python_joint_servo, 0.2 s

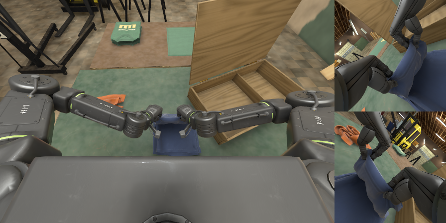R joints 67 47 -109 141 6 -72 84, 359 -65 169, 14 6 -99, 88 45 15, 1, tips 13 26 104, 18 41 105, 3 39 106, -11 38 102, -23 72 93. L joints 76 38 -118 139 7 -74 94, 358 42 169, 14 -7 -99, -88 45 -15, 1, tips 13 -26 104, 18 -40 105, 3 -39 106, -10 -38 102, -23 -73 92. Torso joints 811. Base. Head 0 62. Camera 118 0 682, 47 0 -88, 0 -100 0
right.servo_j([1.167, 0.817, -1.904, 2.453, 0.096, -1.251, 1.468])
right.gripper.move(0.001)
right.move_thumb(0.013, 0.026, 0.104)
right.move_index(0.018, 0.041, 0.105)
right.move_middle(0.003, 0.039, 0.106)
right.move_ring(-0.011, 0.038, 0.102)
right.move_little(-0.023, 0.072, 0.093)
left.servo_j([1.326, 0.671, -2.059, 2.427, 0.114, -1.293, 1.643])
left.gripper.move(0.001)
left.move_thumb(0.013, -0.026, 0.104)
left.move_index(0.018, -0.040, 0.105)
left.move_middle(0.003, -0.039, 0.106)
left.move_ring(-0.010, -0.038, 0.102)
left.move_little(-0.023, -0.073, 0.092)
torso.move(0.811)
base.move(0.000, 0.000, 0.000)
head.move(0.000, 1.083)

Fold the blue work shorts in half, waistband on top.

right.servo_j([1.071, 0.823, -1.959, 2.495, -0.082, -1.304, 1.511])
right.gripper.move(0.000)
right.move_thumb(0.020, 0.070, 0.076)
right.move_index(0.013, 0.014, 0.087)
right.move_middle(0.005, 0.025, 0.097)
right.move_ring(-0.011, 0.039, 0.102)
right.move_little(-0.023, 0.073, 0.092)
left.servo_j([1.226, 0.654, -2.105, 2.465, -0.045, -1.383, 1.679])
left.gripper.move(0.000)
left.move_thumb(0.019, -0.069, 0.076)
left.move_index(0.014, -0.014, 0.088)
left.move_middle(0.006, -0.024, 0.097)
left.move_little(-0.023, -0.073, 0.093)
head.move(0.002, 1.083)
